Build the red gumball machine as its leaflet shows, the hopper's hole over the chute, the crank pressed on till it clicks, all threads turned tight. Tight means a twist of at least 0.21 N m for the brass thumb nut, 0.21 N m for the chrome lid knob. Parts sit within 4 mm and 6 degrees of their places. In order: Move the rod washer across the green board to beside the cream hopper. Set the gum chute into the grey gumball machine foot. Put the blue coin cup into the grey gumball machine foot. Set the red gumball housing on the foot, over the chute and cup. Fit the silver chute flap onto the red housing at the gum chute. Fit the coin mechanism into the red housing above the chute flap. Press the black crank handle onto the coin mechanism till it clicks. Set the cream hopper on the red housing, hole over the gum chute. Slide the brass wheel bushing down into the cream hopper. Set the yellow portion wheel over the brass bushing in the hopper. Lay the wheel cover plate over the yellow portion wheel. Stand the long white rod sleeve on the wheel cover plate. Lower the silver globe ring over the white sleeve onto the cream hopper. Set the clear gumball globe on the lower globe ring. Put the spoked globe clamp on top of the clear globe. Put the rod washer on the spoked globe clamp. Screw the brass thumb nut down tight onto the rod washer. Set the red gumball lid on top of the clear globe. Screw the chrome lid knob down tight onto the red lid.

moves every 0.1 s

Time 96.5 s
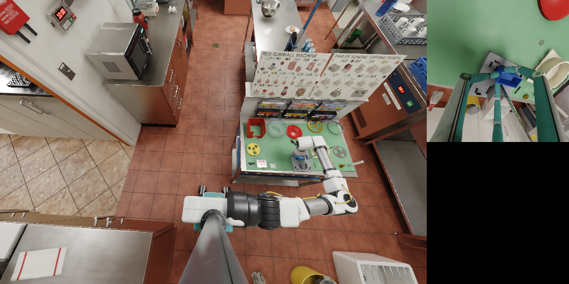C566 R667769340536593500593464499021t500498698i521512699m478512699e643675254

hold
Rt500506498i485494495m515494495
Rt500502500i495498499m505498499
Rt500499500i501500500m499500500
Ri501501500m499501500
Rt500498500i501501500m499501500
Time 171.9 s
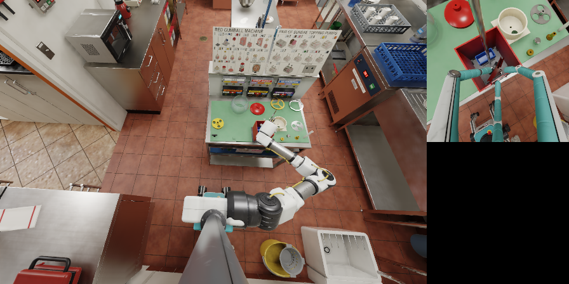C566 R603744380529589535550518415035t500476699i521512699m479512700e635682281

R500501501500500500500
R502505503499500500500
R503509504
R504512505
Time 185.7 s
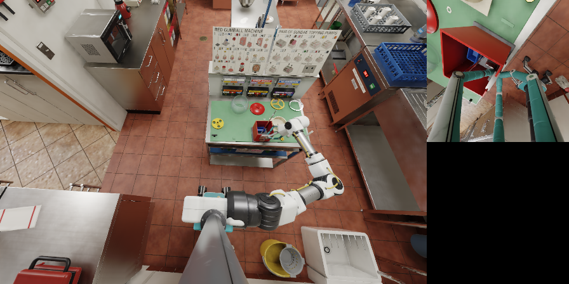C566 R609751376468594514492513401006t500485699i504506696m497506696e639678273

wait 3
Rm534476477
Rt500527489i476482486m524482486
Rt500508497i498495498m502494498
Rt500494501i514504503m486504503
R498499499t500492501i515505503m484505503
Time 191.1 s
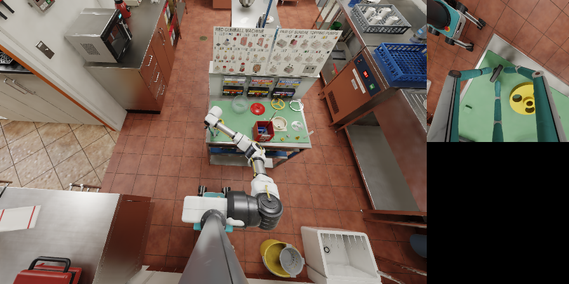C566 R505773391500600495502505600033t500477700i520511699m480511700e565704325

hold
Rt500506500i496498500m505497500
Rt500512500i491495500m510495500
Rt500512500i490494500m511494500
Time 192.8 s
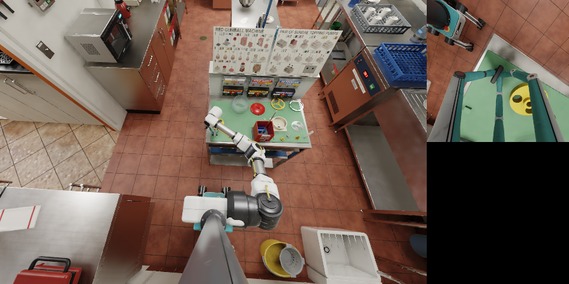C566 R505773391499600495501505600006t500488698i505507697m497507697e565704325

R504478497502501499500
R514475491507503499500i477479486m522478486
R527478484512505498500
R544485475519508497500i475482486m524481486
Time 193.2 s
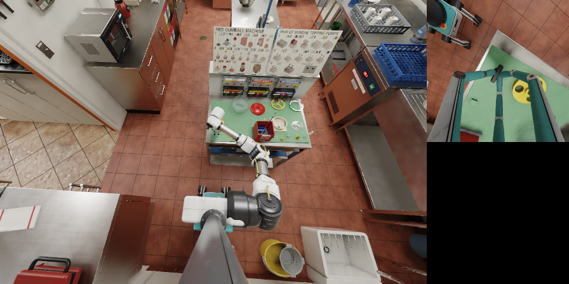C566 R509767390500600501504499600005t500488698i505506697m497506696e572705323

R558489469525510496500
R566493464529511495500m524482486
R569494461531510494500t500519492m525485486e578513436
R566494462530509494500t500493504i504503504m494503504e572506434
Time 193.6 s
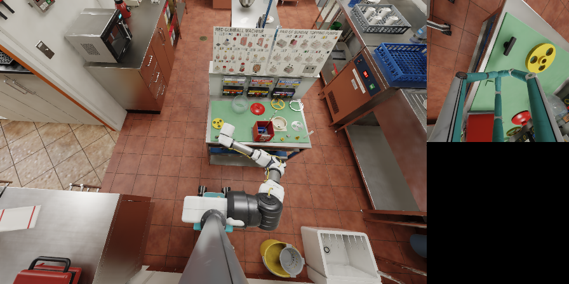C566 R532764381508594534515465592000t500495696i505502696m497502696e596712306

R547494472522506495500t500496502i500501501m499500501e550500452
R525496484t500508498i486493495m513492495
Rt500497501i501502501m498501501
Rt500502500i495498499m505498499
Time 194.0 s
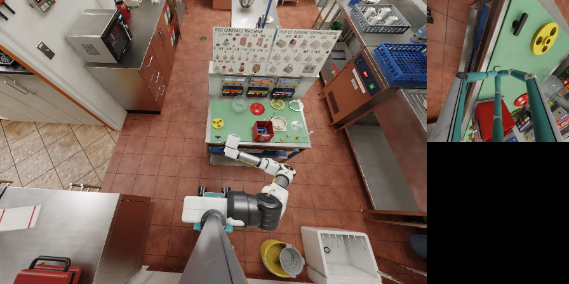C566 R541763377512587547518451585000t500493698i505502698m496502698e607712295

Rt500497502i503503502m496503502
R498498499t500497501i504503501m495503501
R484495504495498501500t500491501i509506501m490506501
R463490511488494503500t500487500i512507500m488507500
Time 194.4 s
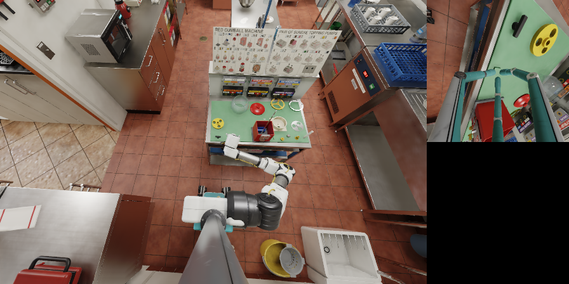C566 R539762378512588545517453587016t500485699i512507699m487507699e606713296

R445489520479492505500t500484500i515508500m486508500
R435490527470492505500t500488500i511507500m489506500
R438495528468493505500
R447499525470494505500e438478552
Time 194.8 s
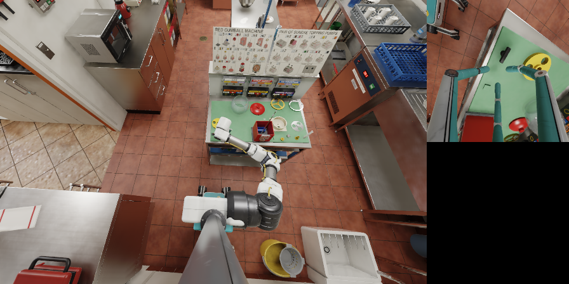C566 R522761383505598521512478597045t500471699i525515699m475514699e588710313

R462509517478496505500i501500500
R477518510486498504500
R488519504493499502500
R495513502
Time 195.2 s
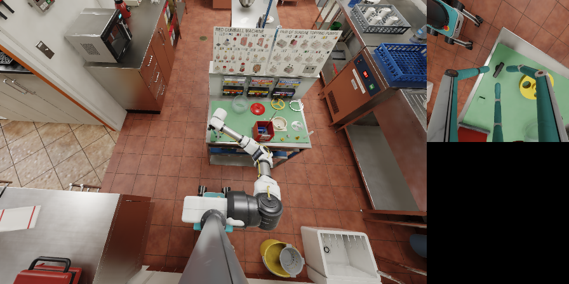C566 R513766386501600500509500600046t500470699i525515699m474514699e576706321

R498505500
hold
hold
R499510499
R499521499
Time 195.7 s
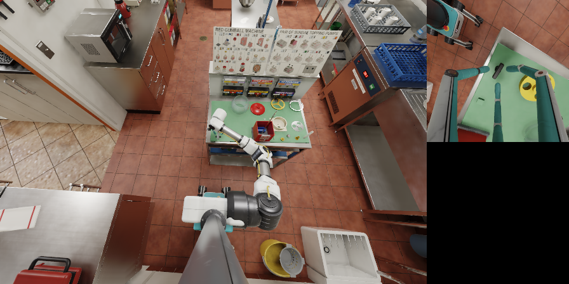C566 R512768386500600500508500600046t500470699i525515699m474514699e575707321

R499528499500500501500
R499526499
R499518499
hold
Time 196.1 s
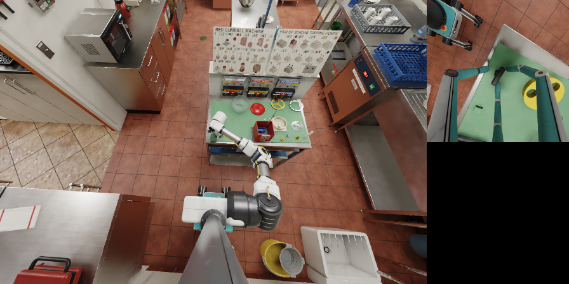C566 R512776386500600500508500600046t500470699i525515699m474514699e574709319

hold
Rt500503500i498499500m502499500
Rt500505500i496498500m504498500
Rt500505500m504498500
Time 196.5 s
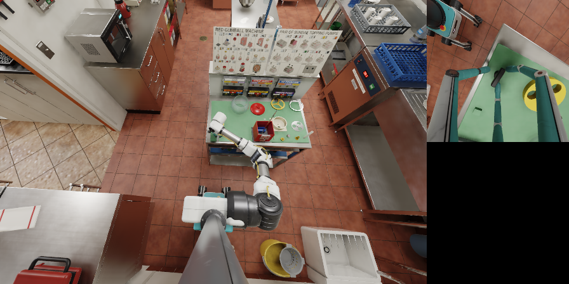C566 R512777386499600500508500600041t500473699i524514699m476514699e574710319

Rt500505500i496498500m504498500
Rt500505500i496498500m504498500
Rt500505500i496498500m504498500
Rt500505500i496498500m504498500
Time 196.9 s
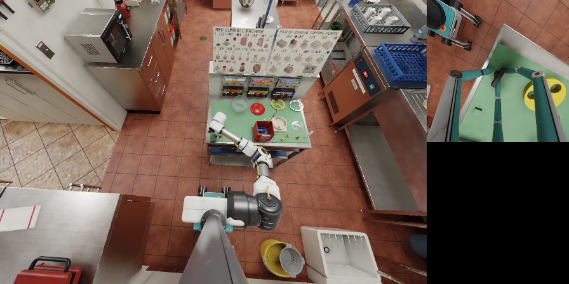C566 R512777386499600500508500600029t500480699i519511699m481511699e574710319

Rt500505500i496498500m504498500
Rt500505500i496498500m504498500
Rt500505500i496497500m504498500
Rt500505500i496497500m504498500
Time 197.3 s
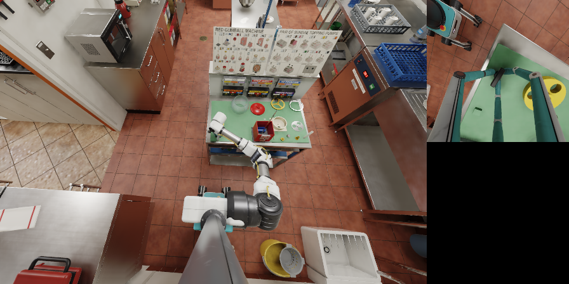C566 R512777386499600500508500600018t500486700i514508699m486509699e574710319

Rt500501500i496497500m504497500
Rt500499500i496497500m504497500
Rt500505498i496497498m504497498
Rt500511496i491495496m510494496
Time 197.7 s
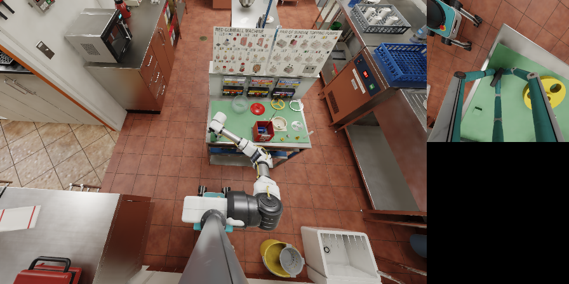C566 R512777386499600500508500600016t500486700i512506700m487508700e574710319

Rt500515495i485493494m515491494
Ri485492494m515491494
Rm516490493
Rt500512496
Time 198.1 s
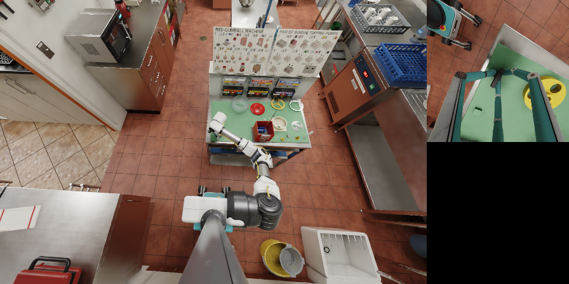C566 R512777386499600500508500600013t500489699i511506699m487508699e574710319

Rm515490494
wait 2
R501487499501500499500
R504477497503501499500
R515474492509504498500
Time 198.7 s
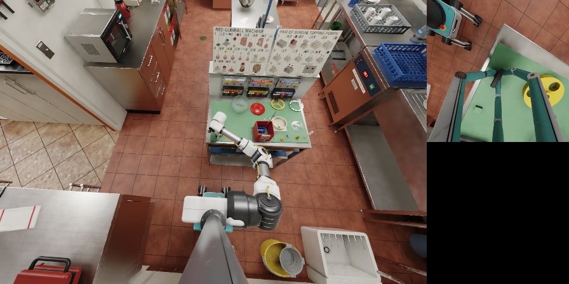C566 R513775386500600501509499600013t500489699i511506699m488508699e575709319

R528479484516508496500
R546488475525512493500e557513461
R559493469532515490500
R567495466536515488500
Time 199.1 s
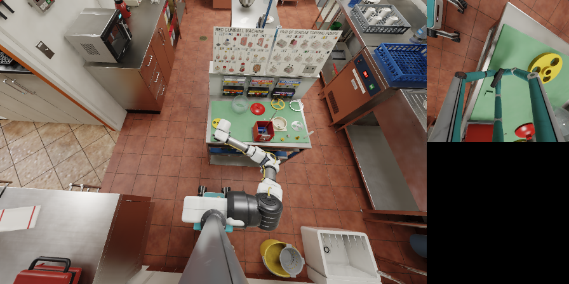C566 R526769382508597524519475595013t500489699i511506699m488508699e591713308

R569496465538514487500
R569496466538510487500e558503434
R570497467537506486500e557495433
R572496468537501487500e559483432
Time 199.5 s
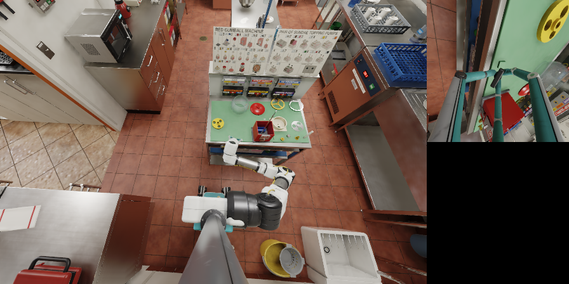C566 R550767374526577559524436573013t500489699i511506699m488508699e610715288

R574496470536497487500e559473432
R575496471536492488500i486493494m515489493e560459433
R576495473535487490500e555449438
R578495474535482492500e551439445
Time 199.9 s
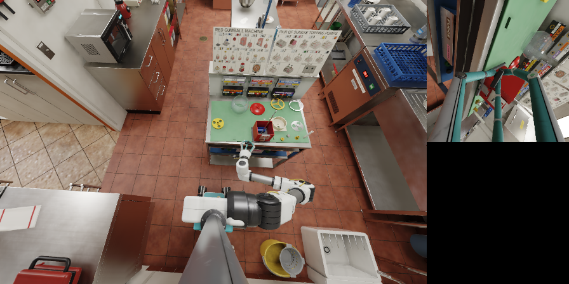C566 R575764368530544585511410542013t500489699i510506699m487507699e628705267

R577496475533478494500e542439457
R570497480529477496500
R559498488524479498500
R542498503517484499500
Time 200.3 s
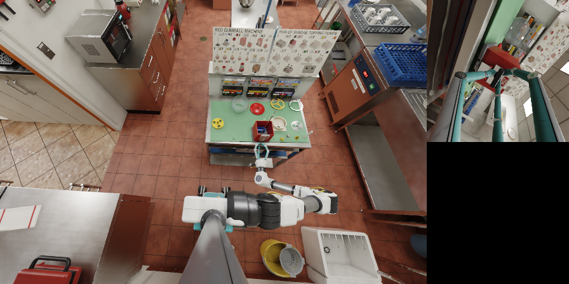C566 R596760363510510599500401510013t500489699i510506699m487507699e639688256

R528498515511489500500
R514497517506494500500
hold
hold
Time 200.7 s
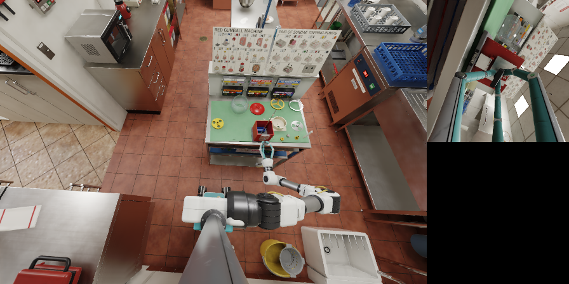C566 R603760367501501600500400501013t500489699i510506699m487507699e639687257

hold
hold
hold
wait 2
R498499501499501501500
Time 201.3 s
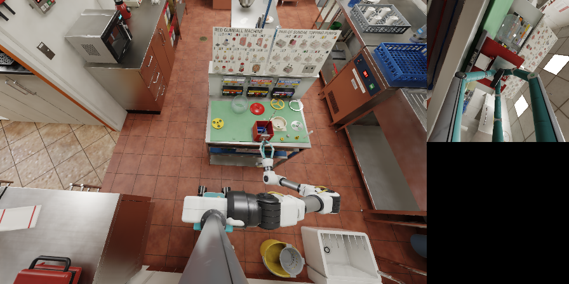C566 R603759367501500600500400500013t500489699i510506699m487507699e639687257

R498498503499502502500
R497498505498503503500
R497498506498503503500
R498498506
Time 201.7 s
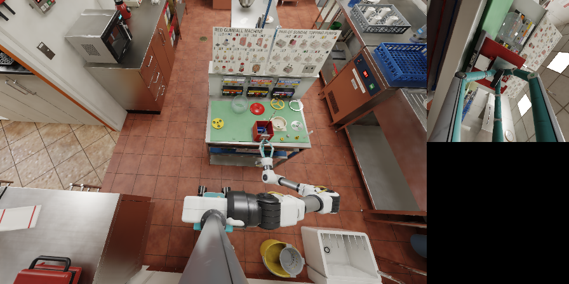C566 R603760369504503600503400503013t500489699i510506699m487507699e639687257

R499498506
R499498506
R499498507
R499498507
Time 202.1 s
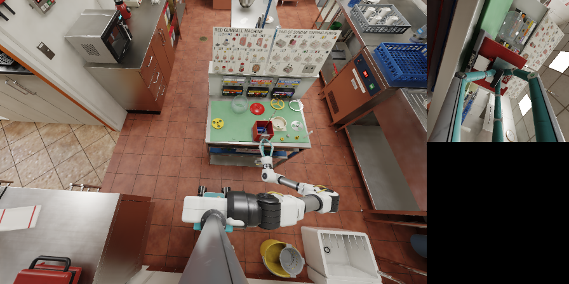C566 R603759371504503600504400503013t500489699i510506698m487507699e638688258

R499498507
Rt499512496i488494495m517491493
hold
hold
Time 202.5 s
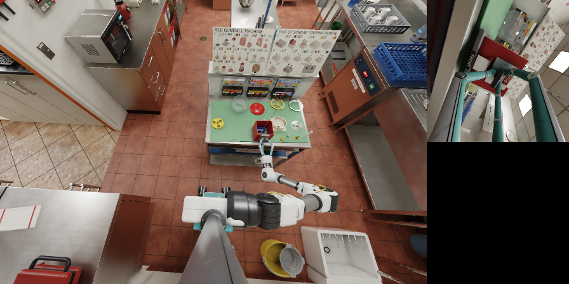C566 R603760373504503600504400503013t500489699i510506698m487508699e638688259

hold
hold
hold
hold
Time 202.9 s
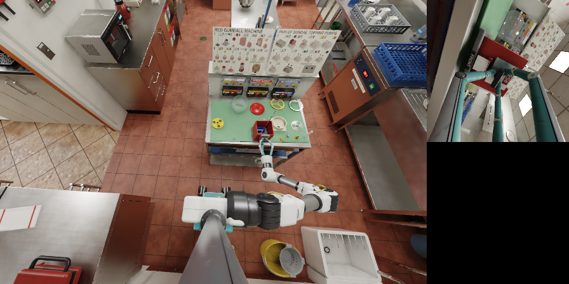C566 R603760373504503600504400503013t500489699i510506698m487508699e638688259

hold
hold
hold
hold
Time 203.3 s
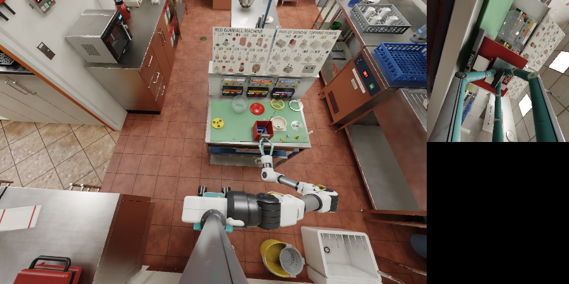C566 R603760373504503600504400503013t500489699i510506698m487508699e638688259

R499498501t499514495i484491494m520487491
R499498503t499524490i471484486m532480483
R499499506t499533485i461478478m542474475
R499499508t499533484i461478477m543474474
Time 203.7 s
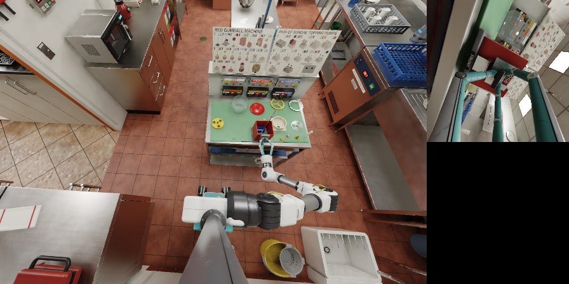C566 R603760374504503600504400503011t500490698i509506698m488508699e638688259

R499499509t499532485
R500498509t499531486m542474475
R500498509t499530486
R500498509
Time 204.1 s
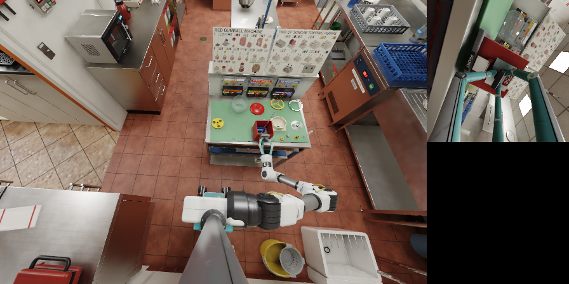C565 R603760375504503600504400503011t500491697i509506698m487508698e638689260

R500498509
hold
hold
hold
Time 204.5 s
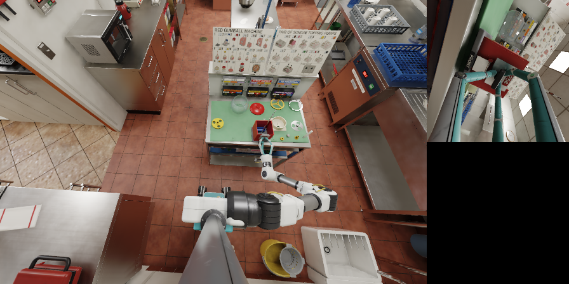C565 R603760375504503600504400503011t500491697i509506698m488508698e638689261

Rt500532485i461477477m542475476
hold
hold
hold
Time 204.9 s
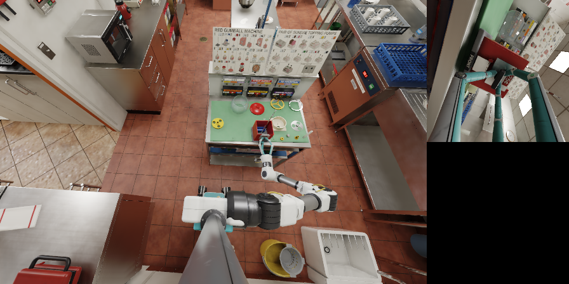C565 R603760375504503600504400503011t500491697i509506698m488508698e638689261

R499498506t500534483i458475474m545473473
R499498504t500527488i466480482m536478481
Rt500509497i488493496m513492496
Rt500499500i501500500m500500501
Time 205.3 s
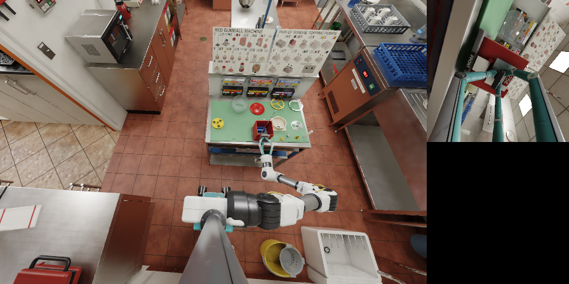C565 R603760375504503600504400503012t500490697i510507698m487509699e638689260

R500498504t500499500i501500500m499500500
Rt500499500i501500500m499501500
Rt500499500i502501500m498501500
Rt500494500i506503501m494503501
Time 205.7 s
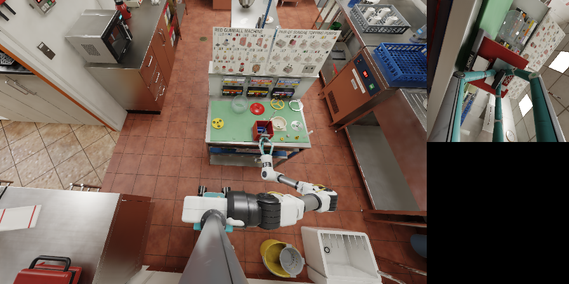C565 R603760375504503600504400503016t500487698i511507697m486509698e638689260

Rt500485501i514507501m487506501
Rt500486501i517509502m485507502
R499498503t500492501i517509502m484507502
Ri514507503m488506502
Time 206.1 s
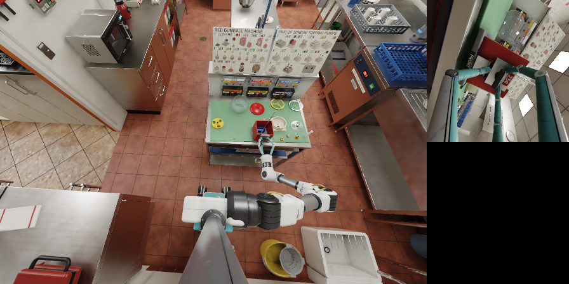C565 R603760375504503600504400503043t500473699i523513697m474515698e638689260

Ri512506503m491505502
hold
Ri510505504
Rm496502502
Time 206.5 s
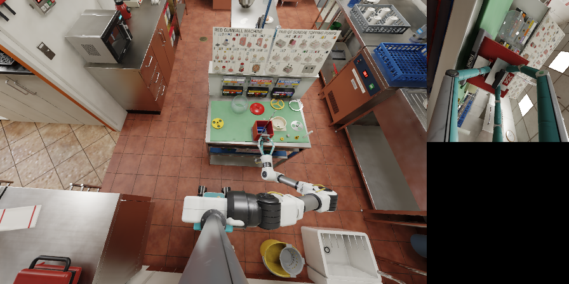C565 R603760374504503600504400503048t500473699i525515698m470517699e638689260

Rm498501502
Ri508504503
Rm500500501
Ri507503503m501500501
Ri506503503m502499500
R498498503m503499500
R498498492i505503502m504499499
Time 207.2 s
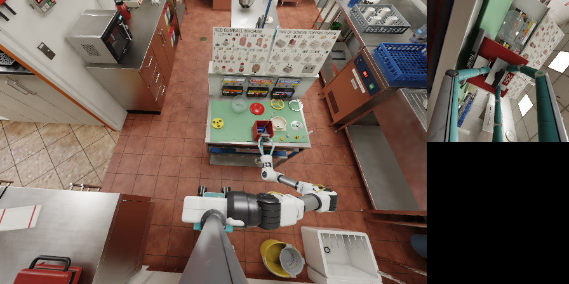C565 R603760374504503600504400502047t500473699i526515700m472516700e638689260

R499497478499500500500m503499499
R500494464495500500500m503498499
R503489455490500500500i496498499
R507480456481501500500i494497498
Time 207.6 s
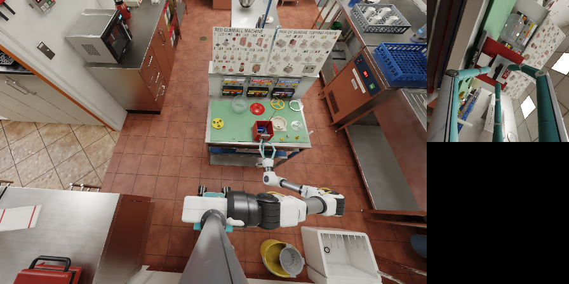C566 R604758363504509599504401509046t500473699i529516701m475514699e640683254

R511473461472500500500t500502500i494497498m502499500
R513467465466500500500t500504500i493496499m504498500
R511467468466499501500m504498500
R505475476475499501500t500504500i495497500m504498500
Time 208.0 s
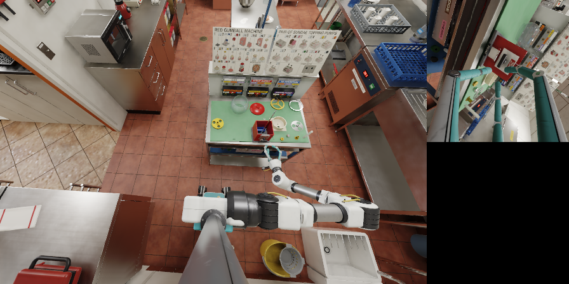C566 R608751351504544590504410544035t500477699i521512700m479512699e646656245

R501485486t500504500i495497499m505497499
Rt500513496i484491494m516490494
Rt500502499i497498499m503498499
R499498500t500496502i505503502m496502502
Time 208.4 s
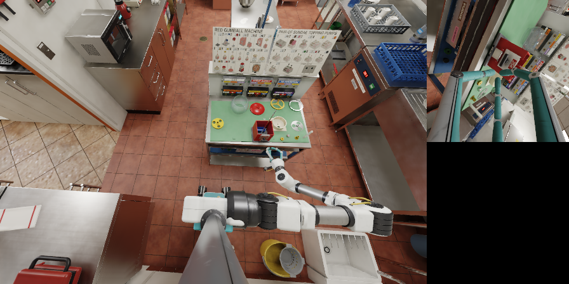C566 R609750349503551586504414550016t500484697i512507697m488507697e646647242

hold
Rt500497501
R498498502500498499500
R497498505499495497500
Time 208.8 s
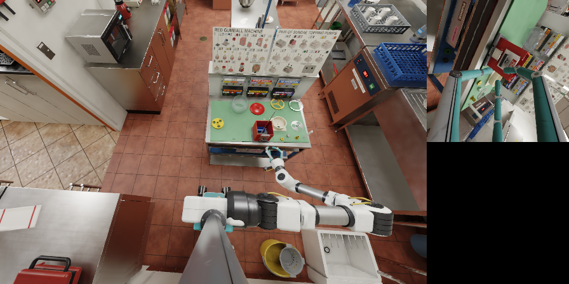C566 R609750349503551586504414550030t500479699i519511700m482510699e646647242

R497498509497491494500
R496497512496486491500
R498496515494482489500e499496495
R500495515493478486500e499494493
